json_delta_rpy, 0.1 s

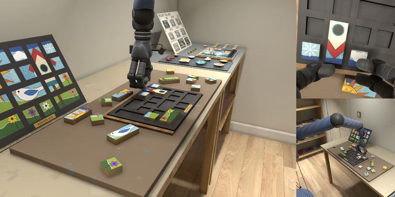R 533 -833 860, 0 3 -100, 40 92 3, 37, tips 0 -31 158, 15 29 160, -15 29 160. Base. Camera 594 104 1190, -8 -92 -38, -100 8 3

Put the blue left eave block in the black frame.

{"arm": {"position": {"x": 2.5, "y": -25.3, "z": -0.6}, "rotation": {"roll": 0.0, "pitch": -0.1, "yaw": 5.2}}}
